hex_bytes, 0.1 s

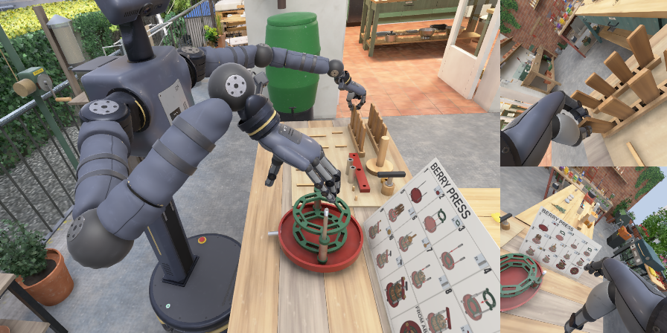R 59 359 414, 0 100 0, 96 0 -28, 96, tips 15 -12 123, 21 106 124, 4 106 125, -13 107 122, -28 104 102. L 422 614 1220, 2 98 17, -100 0 10, 5, tips 15 -36 124, 24 -56 125, 6 -55 126, -10 -40 60, -21 -39 54. Base. Camera 745, -6 59 80, 100 10 0

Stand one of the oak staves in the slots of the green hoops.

8008008008008008000008008008008008008008008008008008008008008008007F38007B5800800800FFF800800800800800800800800800800800800800800800800800800
